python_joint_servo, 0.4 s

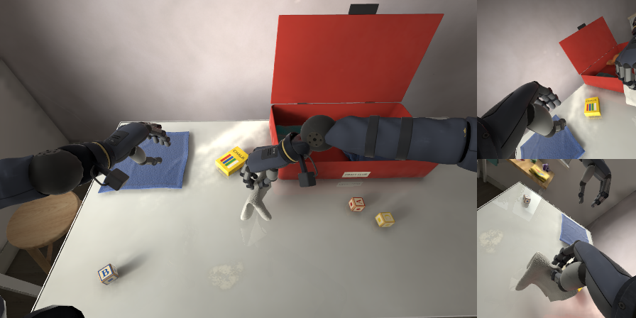R joints 89 30 -109 100 104 -36 -27, 467 4 159, -1 2 -100, 4 100 2, 6, tips 16 42 121, 22 63 125, 4 64 125, -13 59 122, -27 60 109. L joints 48 88 -69 137 11 -31 83, 471 252 252, 41 -26 -87, -87 18 -46, 30, tips 15 -25 124, 21 -69 125, 4 -70 125, -13 -69 122, -28 -72 109. Torso joints 702. Base. Head 8 50. Camera 126 11 669, 64 9 -77, 14 -99 0
right.servo_j([1.561, 0.527, -1.900, 1.753, 1.810, -0.628, -0.479])
right.gripper.move(0.006)
right.move_thumb(0.016, 0.042, 0.121)
right.move_index(0.022, 0.063, 0.125)
right.move_middle(0.004, 0.064, 0.125)
right.move_ring(-0.013, 0.059, 0.122)
right.move_little(-0.027, 0.060, 0.109)
left.servo_j([0.839, 1.535, -1.201, 2.384, 0.183, -0.534, 1.440])
left.gripper.move(0.030)
left.move_thumb(0.015, -0.025, 0.124)
left.move_index(0.021, -0.069, 0.125)
left.move_middle(0.004, -0.070, 0.125)
left.move_ring(-0.013, -0.069, 0.122)
left.move_little(-0.028, -0.072, 0.109)
torso.move(0.702)
base.move(0.000, 0.000, 0.000)
head.move(0.140, 0.873)

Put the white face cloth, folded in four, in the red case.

right.servo_j([1.605, 0.548, -1.892, 1.775, 1.801, -0.647, -0.410])
right.gripper.move(0.000)
right.move_thumb(0.017, 0.057, 0.114)
right.move_index(0.021, 0.051, 0.121)
right.move_middle(0.004, 0.057, 0.123)
right.move_little(-0.027, 0.061, 0.109)
left.move_thumb(0.015, -0.024, 0.124)
left.move_ring(-0.013, -0.070, 0.122)
left.move_little(-0.027, -0.072, 0.109)
